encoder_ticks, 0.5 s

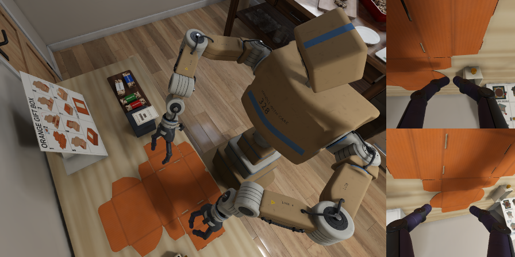R joints 110 21 -104 79 -54 0 59, 591 -119 1018, 50 30 -81, -13 95 28, 71, tips 0 -44 146, 0 44 147. L joints 102 19 -103 78 -64 -18 57, 602 189 960, 57 0 -82, -1 100 0, 5, tips 0 12 146, 0 -9 147. Torso joints 478. Base. Camera 649 171 1781, -28 -38 -88, -86 51 6
3294,2287,864,2945,1435,2050,2718,71,0,-44,146,0,44,147,3212,2265,876,2930,1315,1842,2702,5,0,12,146,0,-9,147,478,0,0,2048

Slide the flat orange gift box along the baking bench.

3333,2249,822,2936,1433,2029,2720,72,0,-44,146,0,44,147,3212,2265,876,2930,1315,1842,2701,4,0,11,145,0,-10,147,478,0,0,2048
